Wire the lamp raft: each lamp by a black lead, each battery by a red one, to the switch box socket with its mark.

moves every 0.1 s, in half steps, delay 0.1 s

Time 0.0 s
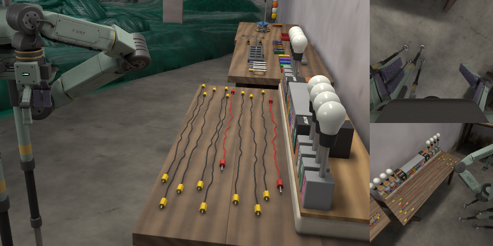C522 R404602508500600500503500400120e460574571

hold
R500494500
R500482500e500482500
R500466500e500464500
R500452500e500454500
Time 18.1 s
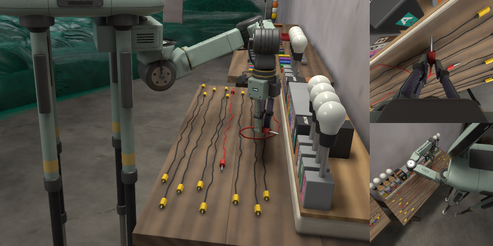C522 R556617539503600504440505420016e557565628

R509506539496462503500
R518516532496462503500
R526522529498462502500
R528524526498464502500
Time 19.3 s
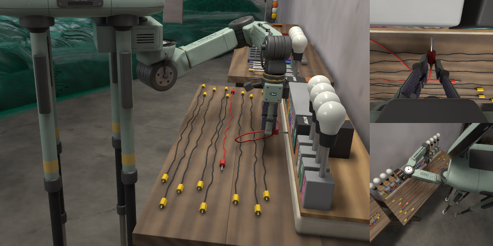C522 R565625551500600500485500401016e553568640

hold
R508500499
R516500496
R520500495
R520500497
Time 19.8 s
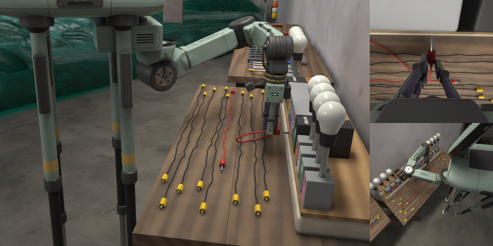C522 R567625550500600500485500401016e554568639

R522500497
R525500495498498498500
R527500494
R529500494
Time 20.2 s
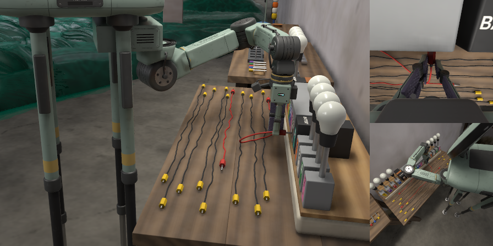C522 R572625550500600500486500401016e555569638

R530500496
R532500496
R524500497
R518500498499500496500
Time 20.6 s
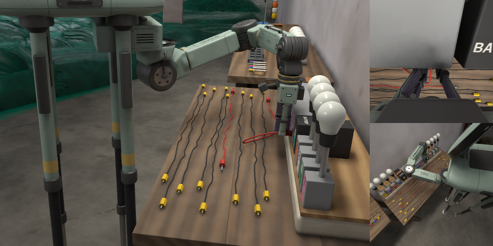C522 R575625549498600500485500401016e556570637

hold
hold
R506500499
R498500500e493488507
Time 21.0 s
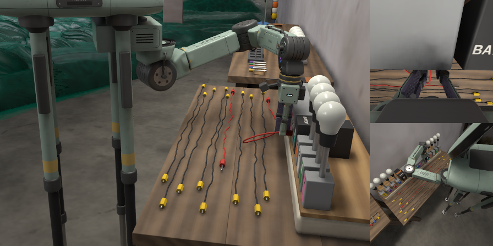C522 R576625549497600501485500401016e556570637

R496500501
hold
hold
R498500500500500500510
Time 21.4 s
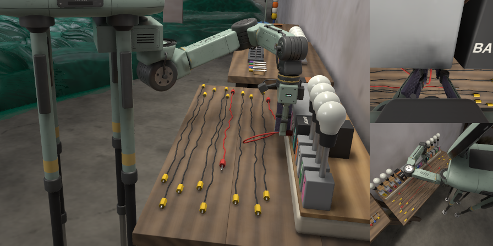C522 R575625549500600500485500401016e555569637

R498500500500500500507
hold
hold
hold
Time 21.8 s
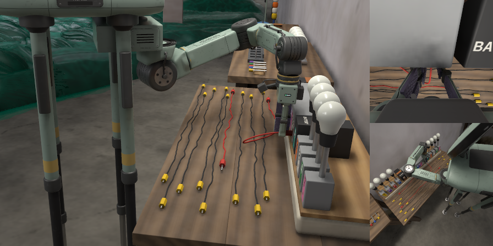C522 R575625549500600500485500401023e555569637

hold
R500486500
R498472502
R491456507500498500500
R482448519500494500500
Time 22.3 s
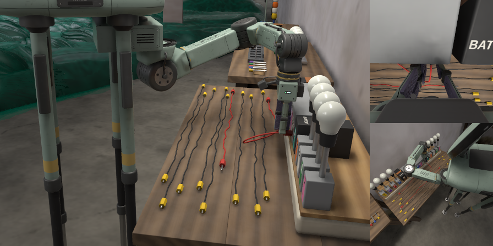C522 R575621550500600500485500401023e554567638

R467452541500488500500
R454466561500480500511e456476562
R456482579500474500500e444482578
R468492591500470500500e439494585
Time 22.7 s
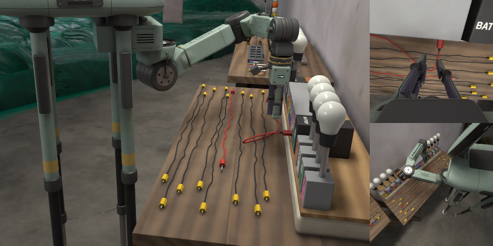C522 R567612559501600500497500400024e546562649

R488500603498466502500e433506588
R507506608498464502500
R515510611500464502500
R517508611500464500500
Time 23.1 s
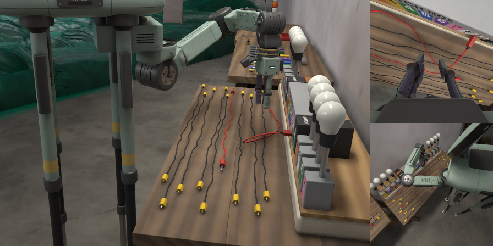C522 R566612581501600498521498402034e531565668

R519508608500466500500e427516560
R519508610500464500500e425514555
R519510608500464500500e430516546
R519510608500466500500e431514540
